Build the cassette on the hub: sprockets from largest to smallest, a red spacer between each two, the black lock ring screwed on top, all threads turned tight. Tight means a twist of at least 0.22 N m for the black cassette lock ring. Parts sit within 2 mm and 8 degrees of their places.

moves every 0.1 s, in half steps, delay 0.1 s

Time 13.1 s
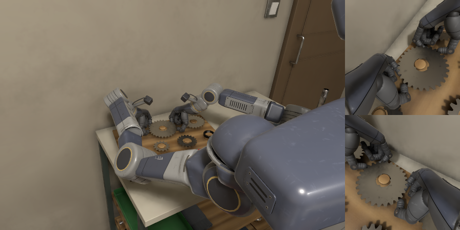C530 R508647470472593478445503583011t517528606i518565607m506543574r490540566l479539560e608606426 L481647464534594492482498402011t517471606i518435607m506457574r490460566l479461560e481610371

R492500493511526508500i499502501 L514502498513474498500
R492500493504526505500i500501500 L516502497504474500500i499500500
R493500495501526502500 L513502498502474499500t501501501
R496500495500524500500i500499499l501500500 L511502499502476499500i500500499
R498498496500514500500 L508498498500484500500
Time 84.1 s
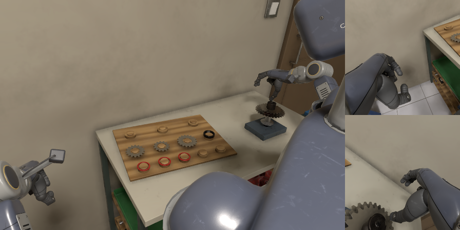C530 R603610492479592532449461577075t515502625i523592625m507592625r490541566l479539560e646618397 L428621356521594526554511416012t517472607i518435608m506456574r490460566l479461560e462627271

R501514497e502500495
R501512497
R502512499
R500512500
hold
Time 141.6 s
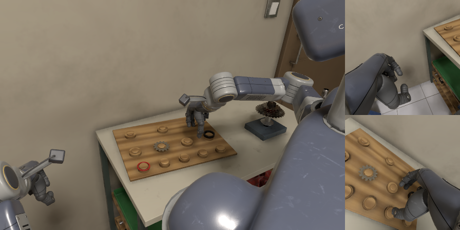C530 R521620428500600501465499594053t515512624i523581626m507581625r490540566l479539559e601582436 L428621356521594526554511416012t517472607i518435608m506456574r490460566l479461560e462627271

R414522450501480502500e417504498
R415522452500480500500e413506489
R414520450500480500500e418504486
R417522451501482502500e422506482
R423524455499486503500e430506478
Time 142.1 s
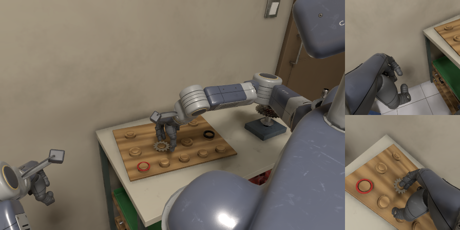C530 R497626415500600501448499585053t515512624i523581626m507581625r490540566l479539559e576583434 L428621356521594526554511416012t517472607i518435608m506456574r490460566l479461560e462627271

R433526461499490503500e434512474
R457534474e457530479
R478540486
R493534495500500500500
R499522498
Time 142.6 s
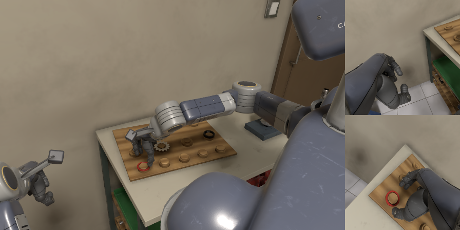C530 R481634406499600501442499581053t515512624i523581626m507581625r490540566l479539559e562588429 L428621356521594526554511416012t517472607i518435608m506456574r490460566l479461560e462627271

R502510499
hold
hold
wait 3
R504502503
hold
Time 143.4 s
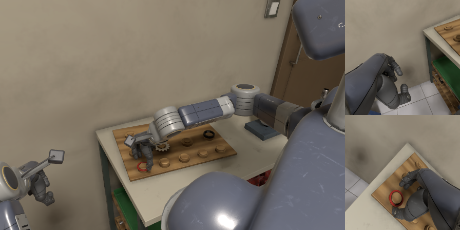C530 R481637406500600501442499581053t515512624i523581626m507581625r490540566l479539559e562590428 L428621356521594526554511416012t517472607i518435608m506456574r490460566l479461560e462627271

hold
R504500500
hold
R503502501
R502508499
R502514499
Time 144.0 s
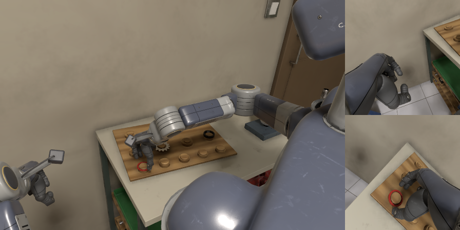C530 R481637406499600501442499581053t515512624i523581626m507581625r490540566l479539559e562590428 L428621356521594526554511416012t517472607i518435608m506456574r490460566l479461560e462627271

R502518499
R504520500
R503516501
R503512501
hold
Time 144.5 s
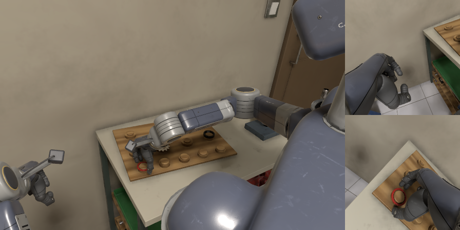C530 R481641406500600501442499581053t515512624i523581626m507581625r490540566l479539559e562592428 L428621356521594526554511416012t517472607i518435608m506456574r490460566l479461560e462627271

hold
hold
Rt500505500i500495500m500495500
hold
Rt500505500i500495500m500495500
Rt500504500i500495500m500495500
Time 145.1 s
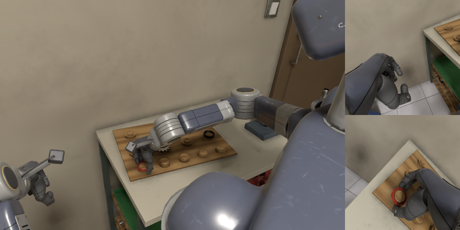C530 R481642406500600501442499581045t515516624i523576626m507577625r490540566l479539559e563593428 L428621356521594526554511416012t517472607i518435608m506456574r490460566l479461560e462627271

Rt500504500
Rt500501500i500499500m500499500
Rt500505499i500498499m500498499
Rt501510499i500495499m499496499r500500497l500500498
Rt501513498i500493499m499494498l501500497
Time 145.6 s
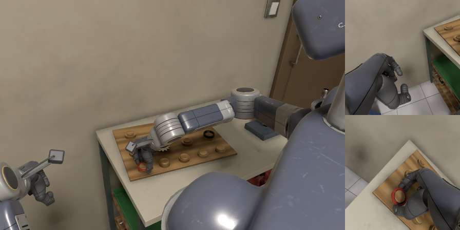C530 R481642406500600501442499581040t515519624i524574625m507573625r490540566l479539559e563593428 L428621356521594526554511416012t517472607i518435608m506456574r490460566l479461560e462627271

Rr500500497
Rt501513497i499492498m500493498r500500497l501501497
Rt501512498i499492499
Rr500500497l500500498
Ri499493499m500494499r500500497l500500498
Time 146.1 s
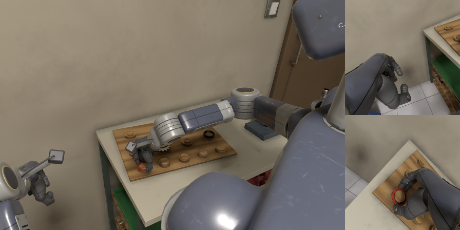C530 R481642406500600501442499581037t515520624i524572625m506572625r490540561l479540555e563593428 L428621356521594526554511416012t517472607i518435608m506456574r490460566l479461560e462627271

Rt500511498i499494499m500495499l500500498
R502498499t500509499i499495499m500496500r500501497l500501498
R502492499t500508499m500497499
R503482501t500507499i499496499l500501499
R503472501t501506499i499497499r500501500l500501500e500480504
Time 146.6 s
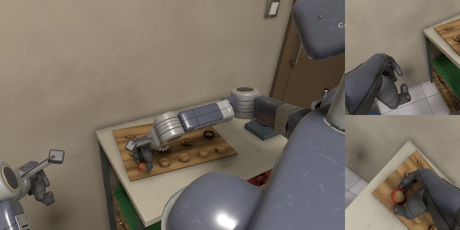C530 R481640406500600501442499581038t515519624i524572626m506572625r490541557l479540552e562592428 L428621356521594526554511416012t517472607i518435608m506456574r490460566l479461560e462627271

R512460506m500498499r500501501e506472508
R526446512t501508499l500500501e523470516
R547446524t501511498i500495499m500496499e543476521
R571462537t501513498i500493499m500494499r499501499l500500499e571482528
R586476545t501514498e591490528
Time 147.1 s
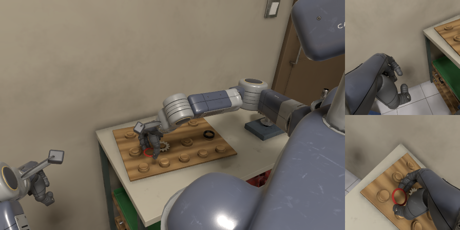C530 R488628410499600501442499581038t515519624i524573625m506572625r490542558l478541553e567586431 L428621356521594526554511416012t517472607i518435608m506456574r490460566l479461560e462627271

R590480550r500501498l500501499e602496522
R592480549t500512498e604498513
R591480547t500510498i499494499m500495499e609500505
R589482546497500499500t500508499i499495499m501496499e612498497
R590484548t501507499m501497499l501500500e609498488
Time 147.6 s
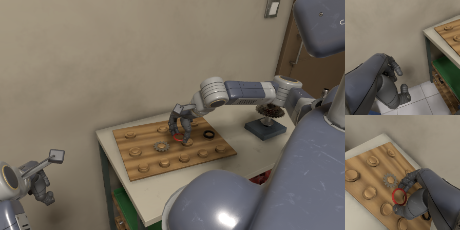C530 R513622424499600501442499581038t515520624i524572625m506572626r490543556l478542551e596585436 L428621356521594526554511416012t517472607i518435608m506456574r490460566l479461560e462627271

R590482550t501506499i499496499r500499501l501499501e607502478
R590480548e610506470
R590480548r500499502e601508461
R590480548t501510498e596510454
R590482548t501512498i499495499m500496499r500501499e584510449
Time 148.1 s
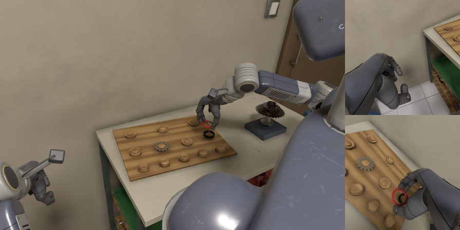C530 R538616437499600500442499581039t515519624i524572625m507572625r490542558l479541552e626587429 L428621356521594526554511416012t517472607i518435608m506456574r490460566l479461560e462627271

R590482548497500499500t501512498i499494499m499495499l500501499e576508446
R590482548t501513498i499493499m499494498e569508445
R590482548r499500499e555508447
R590480548e547508451
R590480548t501512498e538506455
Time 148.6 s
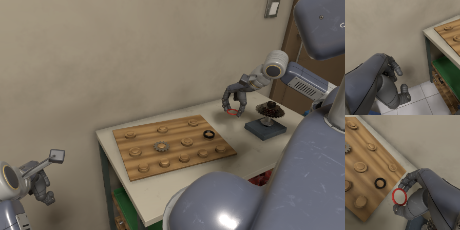C530 R562610451499600499442500581038t515520624i524572625m506572625r490543557l478542551e647590413 L428620356521594526554511416012t517472607i518435608m506456574r490460566l479461560e462627271

R589482546e532504460
R589484546t501511498i499494499m501496499e526502466
R590486548r500501499e521504470
R590490548e514500478
R587494547499500498500e512498483
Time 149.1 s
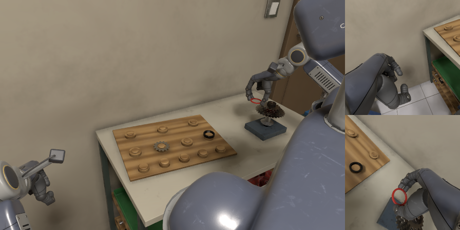C530 R587605465499600499442500581038t515519624i524572625m507572625r490543556l478542551e656592402 L428620356521594526554511416012t517472607i518435608m506456574r490460566l479461560e462627271

R582498543t501510498e506498490
R569504533e506498490
R550516525500500500500
R532524516t501512498m500495499
R514528507t501513498i499493499
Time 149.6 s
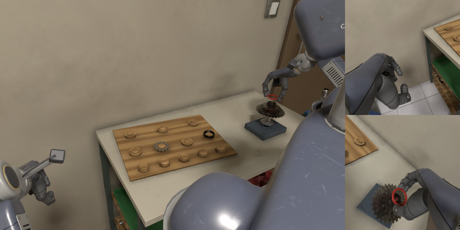C530 R606607475499600498441501581038t515519624i523572625m507572625r490543556l478542551e658593398 L428621356521594526554511416012t517472607i518435608m506456574r490460566l479461560e462627271

R503524501
R499518498
R501512497t501512498
hold
Rt501511499i499494499
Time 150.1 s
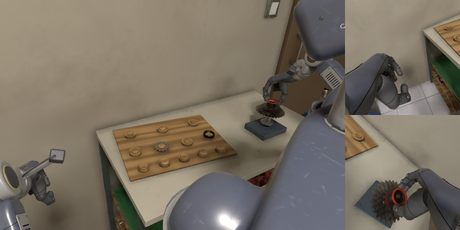C530 R607612475500600498442501581038t515520624i524572625m507572625r490543556l478542551e658596397 L428621356521594526554511416012t517472607i518435608m506456574r490460566l479461560e462627271

Rt501510499
hold
Rt501509498i499495499m500496499
Rt501508498m500497499
R497500495t501507499i499496499r500499501
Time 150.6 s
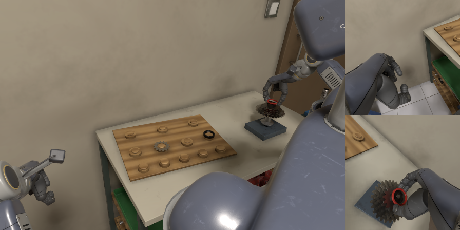C530 R607612475500600498442501581038t515519624i523572625m507572625r490543556l478542551e658596397 L428621356521594526554511416012t517472607i518435608m506456574r490460566l479461560e462627271

Rt501508499
Rt501512498i500494499m500495499
Rt501514498
Ri499493499r500501499
Rt501513498
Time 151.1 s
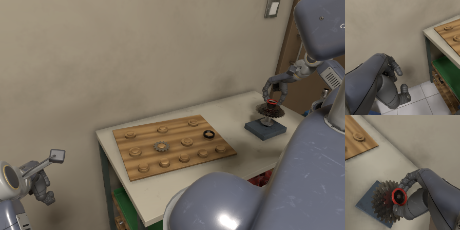C530 R606612475500600498442501581038t516520624i524572625m507572625r490542557l478542551e658596397 L428621356521594526554511416012t517472607i518435608m506456574r490460566l479461560e462627271

R499504498503500501500t500511498
R499506498506500499500t500509499i499494499
Rm500496499
R502506499t500508499i500495499
R500508500t501508499
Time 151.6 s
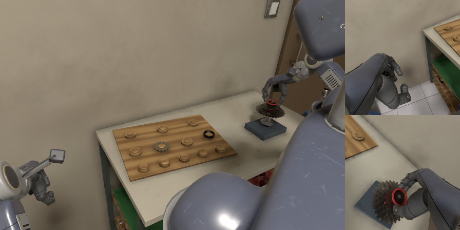C530 R606612475500600501442499581038t515519625i523572625m507572626r490543556l478542551e658598396 L428621356521594526554511416012t517472607i518435608m506456574r490460566l479461560e462627271

R499508498t501507499i500496499m500497499r500499501
R501508497l501499501
R501508497t500505499i499497499m500498499
Rt500502500i500499500m500499500r500501500l500500501
Rt500499500i500501500m500501500r500501499l500501499
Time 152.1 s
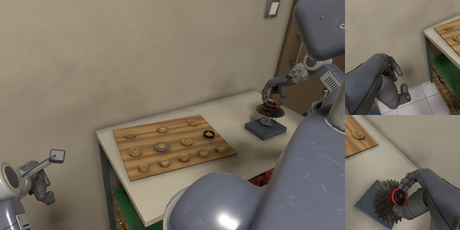C530 R606614475500600501442499581039t515518624i524572625m507572625r490542557l479541552e658599395 L428621356521594526554511416012t517472607i518435608m506456574r490460566l479461560e462627271

Rt500498500i500502500m500502500
Rt500497500i500504500m500504500
Rt500496500i500504500m500505500
Rt500495500i500507500m500508500r500500503l500498504
Rr500498506l500499503
Rr500499504l501498506
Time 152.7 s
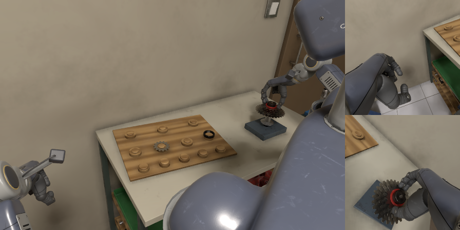C530 R606614475500600501442499581049t515514625i524578625m507578626r490543557l478541552e658599395 L428621356521594526554511416012t517472607i518435608m506456574r490460566l479461560e462627271

Rm499501500r500497504l500500503
Rr500498504l500500503
Rl500500502
hold
Rr500501501
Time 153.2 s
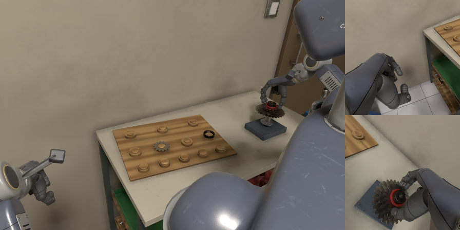C530 R606614475500600501442499581055t515511625i524581625m506582625r490540565l478540558e658599395 L428621356521594526554511416012t517472607i518435608m506456574r490460566l479461560e462627271

Rl501500501
R501498497t500496500i500505500m500504500
R501488497t500494500i500507500m500506500r500500501l500499501
R499474498e504478505
R491458495e503466512
R480448490e500464518
R453464480e494476520
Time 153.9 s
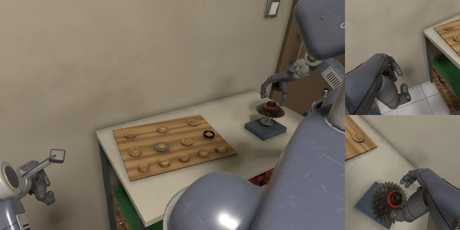C530 R605609475500600501442499581067t515506625i524588625m506588625r490540566l478539560e658595397 L428621356521594526554511416012t517472607i518435608m506456574r490460566l479461560e462627271

R429490472e492486520
R411506467501502502500e485492525
R402514463e478496533
R401520461500502500500e472494540
R402524463e468492544
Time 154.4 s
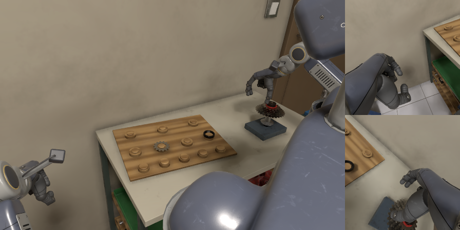C530 R585605468500600501442499582067t515506625i524588625m506588625r490540566l478539560e655591403 L428621356521594526554511416012t517472607i518435608m506456574r490460566l479461560e462627271

R402524463e464492546
R404526462501502502500e458492547
R404528462e445492553
R404528462500502500500e436494557
R402526463e430492558
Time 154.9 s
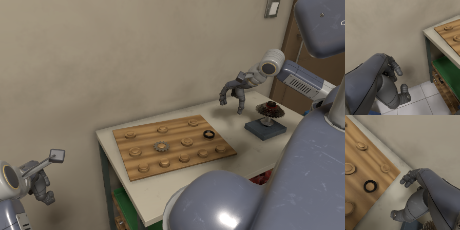C530 R558612458500600501443499582067t515506625i524588625m506588625r490540566l478539560e644590416 L428620356521594526554511416012t517472607i518435608m506456574r490460566l479461560e462627271

R403526464499502503500e421492553
R405528463e419494548
R405528463500502500500e409494546
R404526462e402496540
R402526463501502502500e397498531
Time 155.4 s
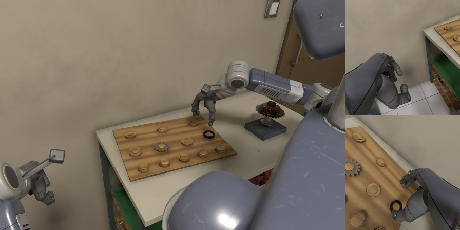C530 R530620448500600501445499583067t515506625i524588625m506588625r490540566l478539560e622588430 L428621356521594526554511416012t517472607i518435608m506456574r490460566l479461560e462627271

R404528462e395502521
R407528463501502502500e398504513
R410528465e401502505
R421532469e413504499
R445538478
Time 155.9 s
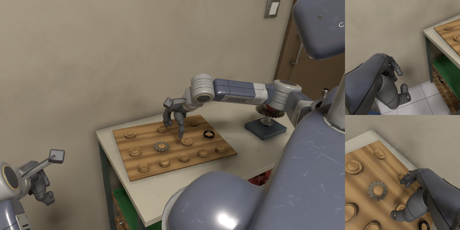C530 R503627438499600501446499584067t515506625i524588625m506588625r490540566l478539560e594589436 L428621356521594526554511416012t517472607i518435608m506456574r490460566l479461560e462627271

R470542488
R488536494
R499524498
R502512499
hold
